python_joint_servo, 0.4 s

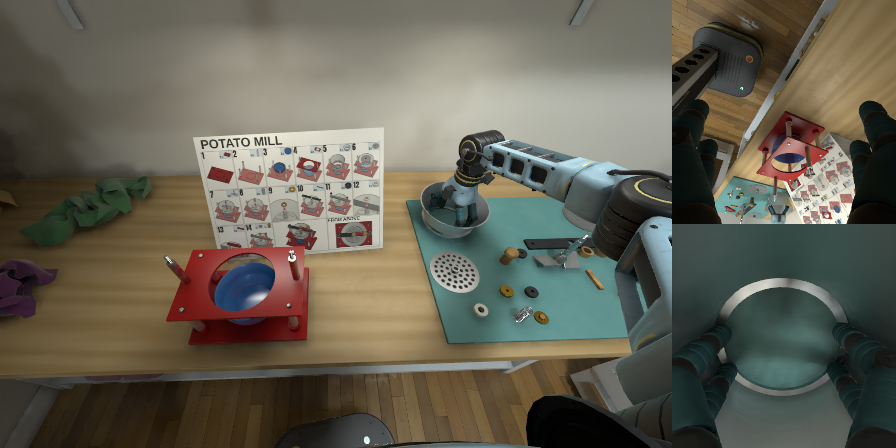R joints 84 49 -102 59 -85 74 -3, 563 -403 872, 0 0 -100, -98 -22 0, 79, tips 18 -49 133, 19 46 133, -19 46 133, -19 -50 133. L joints 93 116 -59 113 -63 116 28, 248 473 1161, 8 -22 -97, 93 36 0, 112, tips 19 66 131, 19 -66 131, -19 -66 131, -19 66 131. Torso joints 715. Base. Camera 129 -12 1412, 64 -11 -76, -16 -99 0
right.servo_j([1.458, 0.856, -1.772, 1.032, -1.491, 1.287, -0.050])
right.gripper.move(0.079)
right.move_thumb(0.018, -0.049, 0.133)
right.move_index(0.019, 0.046, 0.133)
right.move_middle(-0.019, 0.046, 0.133)
right.move_ring(-0.019, -0.050, 0.133)
left.servo_j([1.625, 2.027, -1.031, 1.967, -1.095, 2.019, 0.490])
left.gripper.move(0.112)
left.move_thumb(0.019, 0.066, 0.131)
left.move_index(0.019, -0.066, 0.131)
left.move_middle(-0.019, -0.066, 0.131)
left.move_ring(-0.019, 0.066, 0.131)
torso.move(0.715)
base.move(0.000, 0.000, 0.000)

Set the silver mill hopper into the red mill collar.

right.servo_j([1.567, 0.906, -1.790, 1.132, -1.478, 1.362, -0.033])
right.gripper.move(0.112)
right.move_thumb(0.020, -0.078, 0.123)
right.move_index(0.019, 0.083, 0.120)
right.move_middle(-0.019, 0.083, 0.120)
right.move_ring(-0.019, -0.076, 0.124)
left.servo_j([1.627, 2.032, -1.034, 1.969, -1.095, 2.017, 0.486])
